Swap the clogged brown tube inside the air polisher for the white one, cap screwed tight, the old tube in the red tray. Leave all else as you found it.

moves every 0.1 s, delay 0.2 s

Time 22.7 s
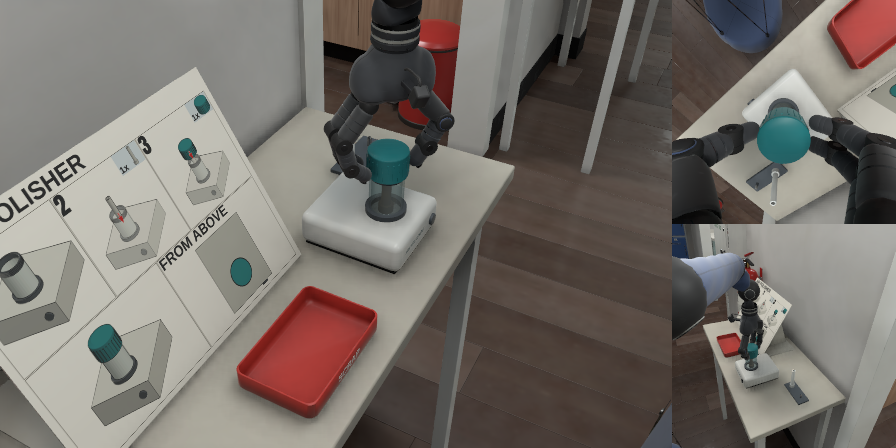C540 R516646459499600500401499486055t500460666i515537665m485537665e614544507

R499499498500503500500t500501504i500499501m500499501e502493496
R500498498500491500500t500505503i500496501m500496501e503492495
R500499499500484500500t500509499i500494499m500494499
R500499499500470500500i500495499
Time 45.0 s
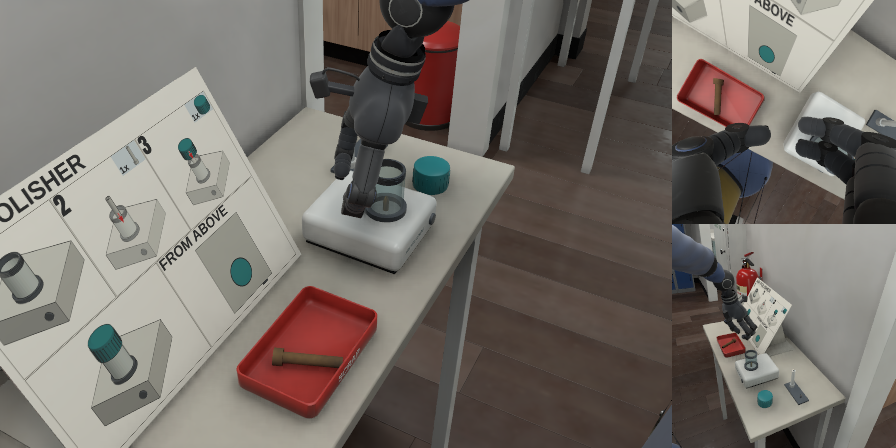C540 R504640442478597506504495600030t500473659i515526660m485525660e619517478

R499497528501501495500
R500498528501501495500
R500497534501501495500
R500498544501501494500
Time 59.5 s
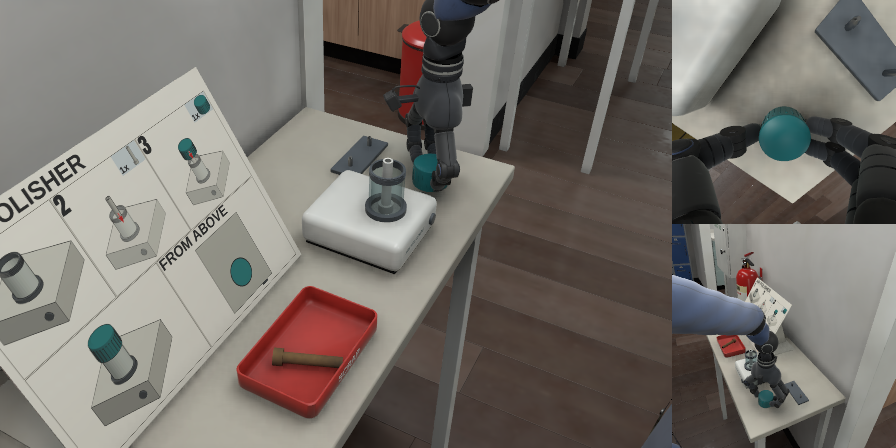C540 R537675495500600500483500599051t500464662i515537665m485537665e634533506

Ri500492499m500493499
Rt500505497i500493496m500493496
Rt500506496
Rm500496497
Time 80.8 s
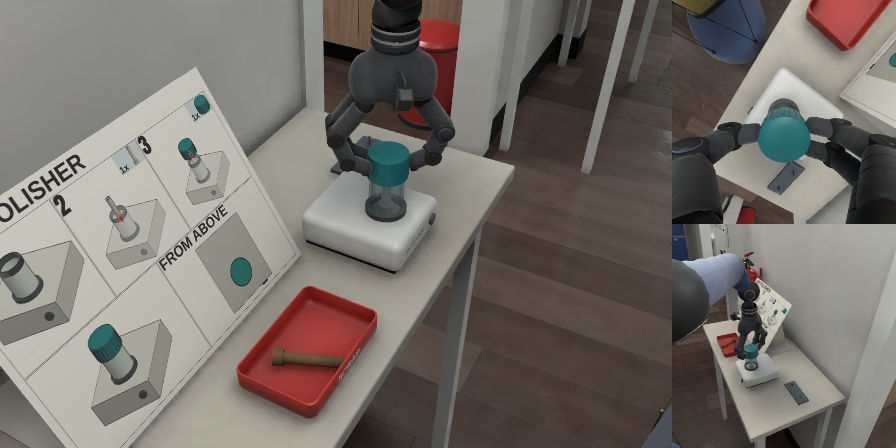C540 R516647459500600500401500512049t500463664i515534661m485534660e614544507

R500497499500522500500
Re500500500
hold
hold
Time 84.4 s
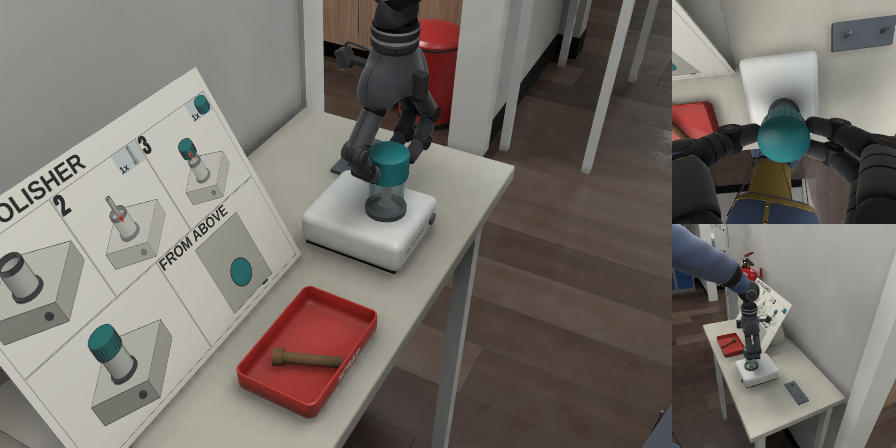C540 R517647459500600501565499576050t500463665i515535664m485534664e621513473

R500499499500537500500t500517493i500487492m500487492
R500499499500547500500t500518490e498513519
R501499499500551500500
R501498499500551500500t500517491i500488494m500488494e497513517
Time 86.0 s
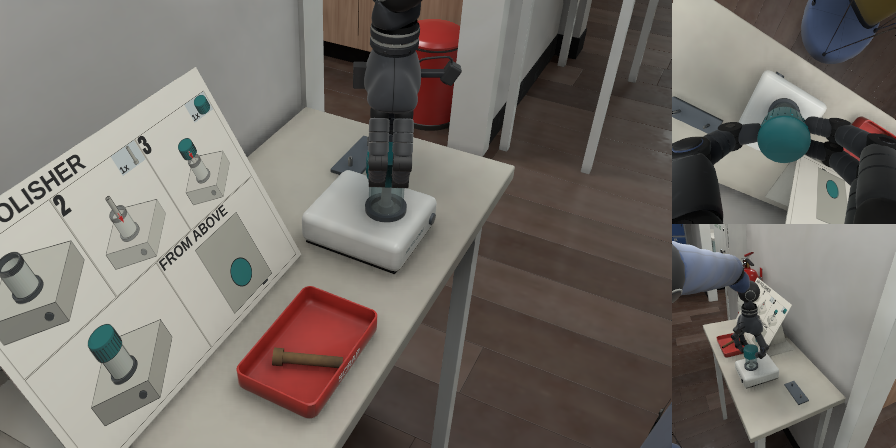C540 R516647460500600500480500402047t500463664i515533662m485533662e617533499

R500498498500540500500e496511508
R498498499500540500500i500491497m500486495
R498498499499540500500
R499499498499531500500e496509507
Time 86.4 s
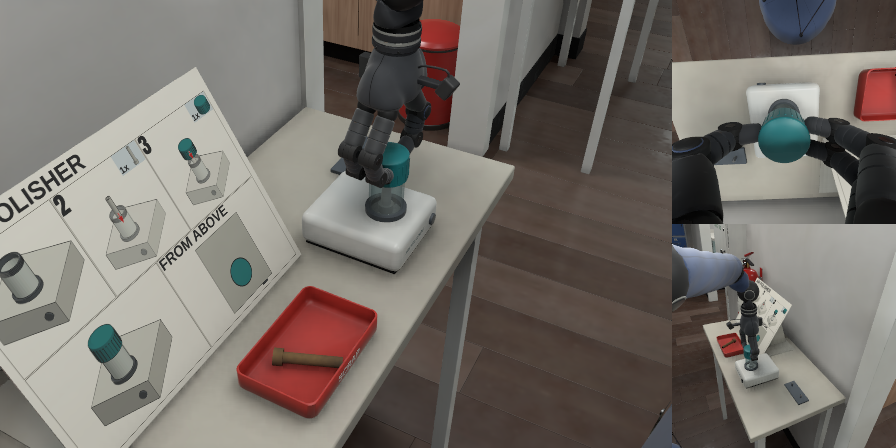C540 R517647459500600501432500427047t500463663i515533662m485534662e617536501

R500499497500517499500
hold
hold
R500499499500500500500
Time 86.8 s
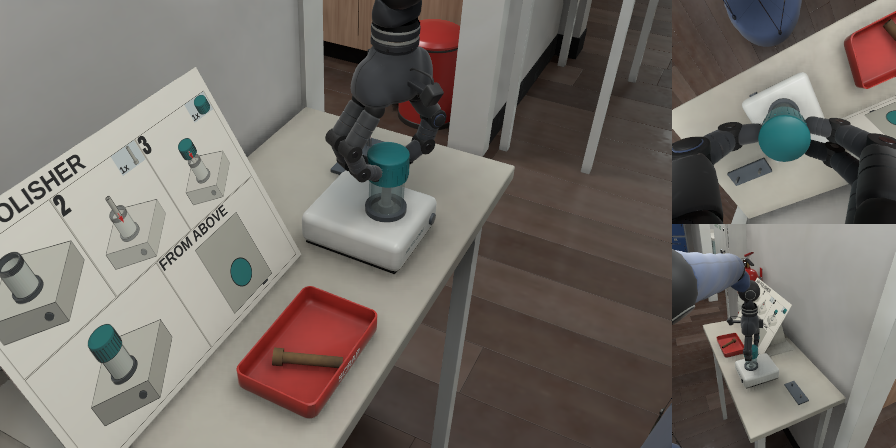C540 R516647459500600500415500448047t500463663i515533662m485534661e616538502

hold
hold
hold
hold
Rt500510496i500494499m500493498
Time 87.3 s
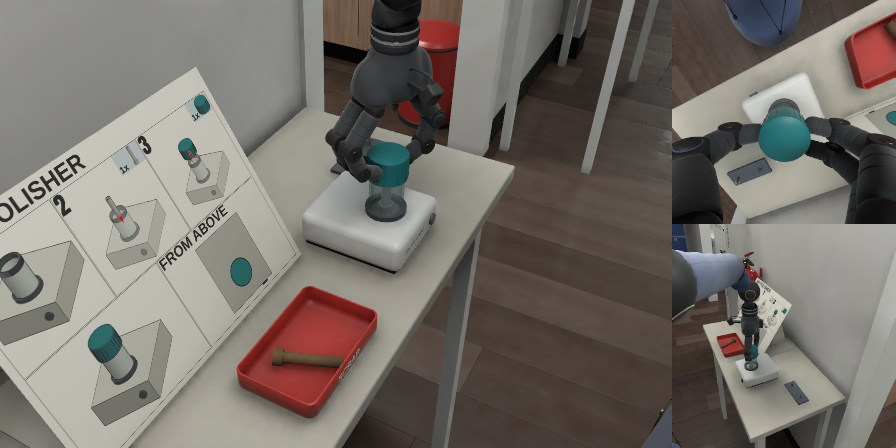C540 R517647460500600500415500447047t500464663i515533662m485534661e616538503

R499496498500500500500t500501500i500499500m500499500
R499485498t500499502i500501502m500501502
R499472498t500498503i500502504m500502504e510480485
R501465497501500502500t500496506i500503507m500501505e517470478
R502466496502499504500t500494508i500507511m500507511e520475483
R504474497503497507500t500488511i500511511m500509511e524487497
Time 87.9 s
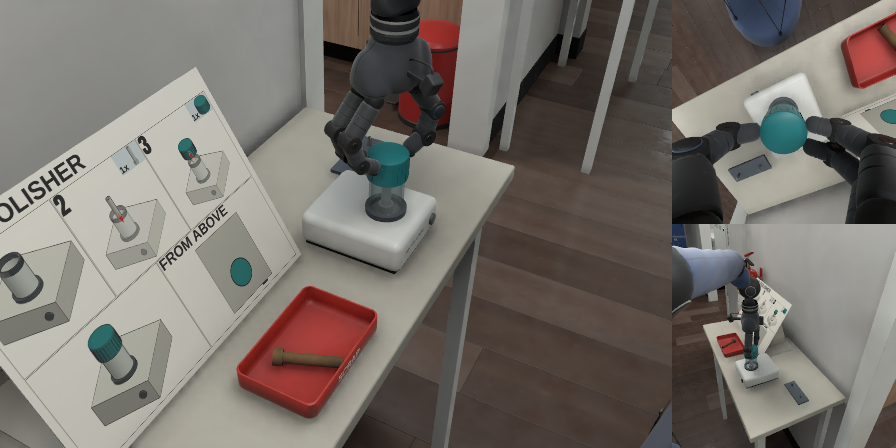C540 R516640460500600500416500446052t500461666i515535665m485536664e620530497

R505480499504495511500t500490507i500508506e530494506
R507483498505493514500t500494503i500508504m500508505e534500514
R508481496506492516500e536503517
R508481495508492516500e536502515
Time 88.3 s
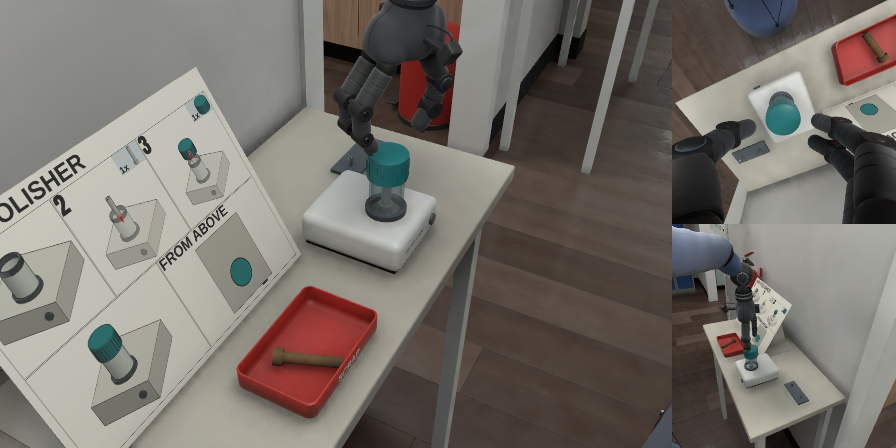C540 R518630459487599504419492442075t500449677i515546677m485545676e632526498

R507481495508492516500e535500510
R506483495507493514500m500501500
R506486497506494512500
R504489497505496509500
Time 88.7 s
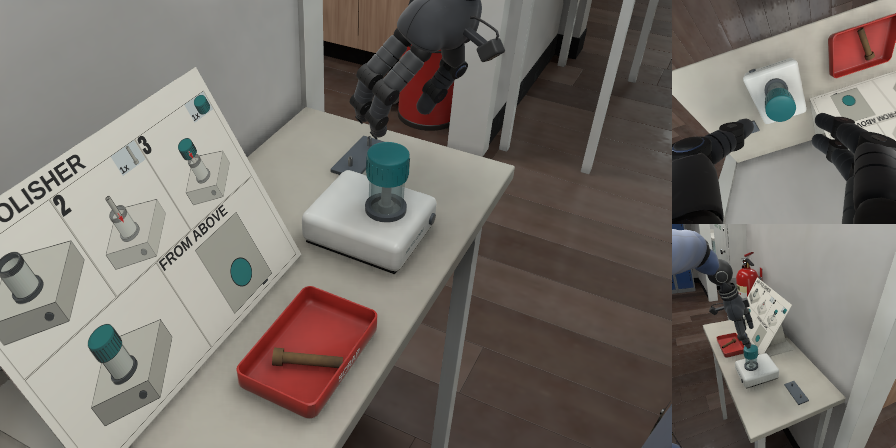C540 R520622458464593512430482431080t500448677i515550678m485550678e646526502

R503492498504498507500
hold
R500498498501499501500
hold
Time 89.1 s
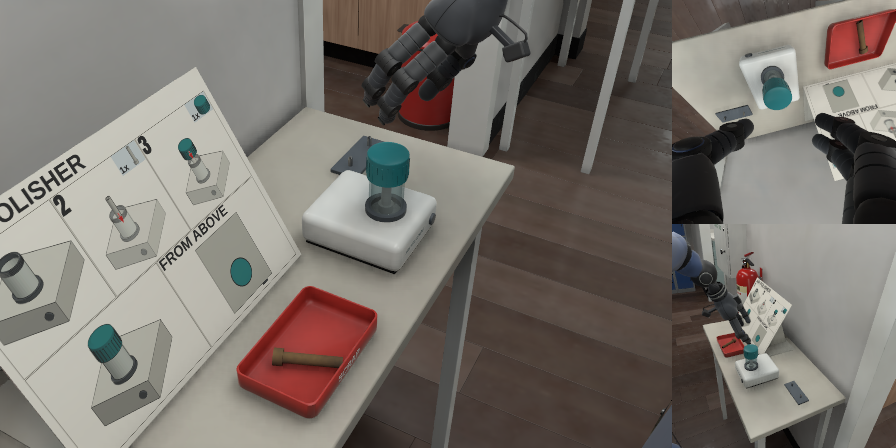C540 R522618458453587516436478427080t500448677i515550678m485550678e652525503

hold
hold
hold
hold
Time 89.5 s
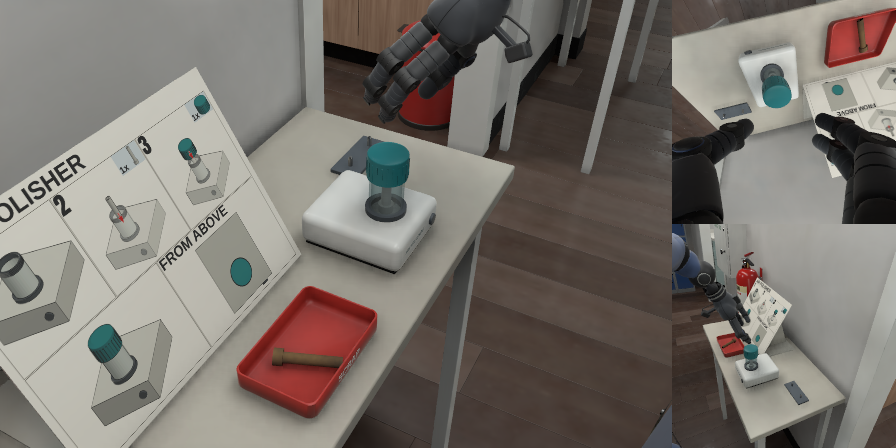C540 R521618458452586516436478426080t500448677i515550678m485550678e652525503

hold
hold
hold
hold
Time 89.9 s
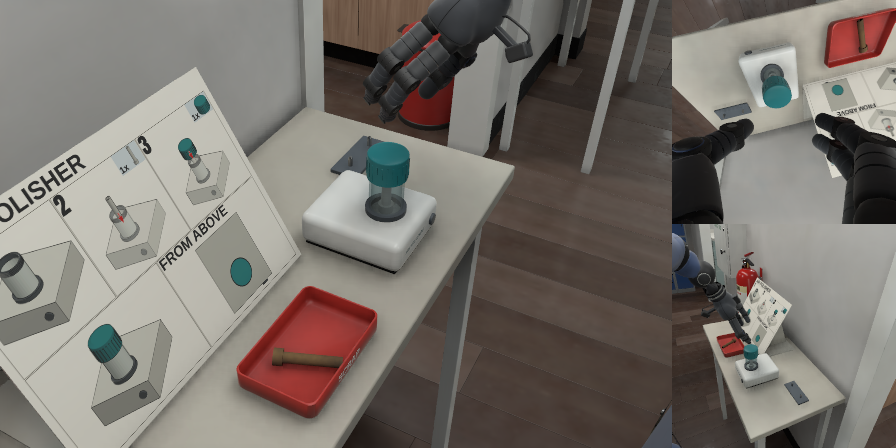C540 R521618458452587516436478426080t500448677i515550678m485550678e652525503

hold
hold
hold
hold
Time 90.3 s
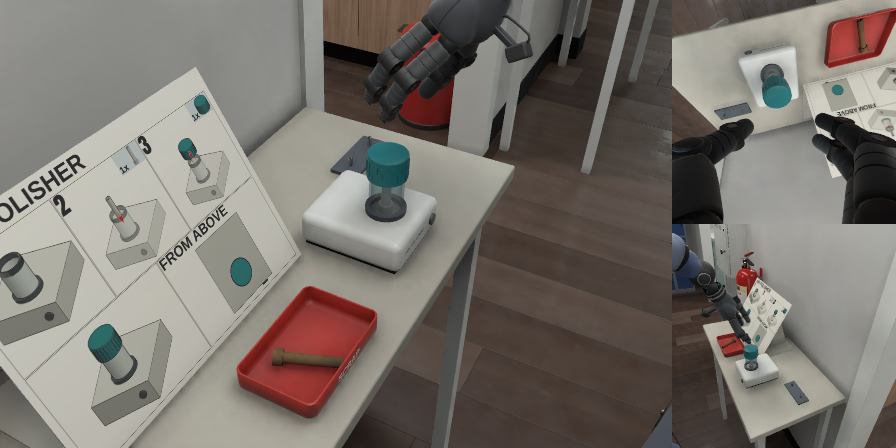C540 R521618458452587516436478426080t500448677i515550678m485550678e652526503

done
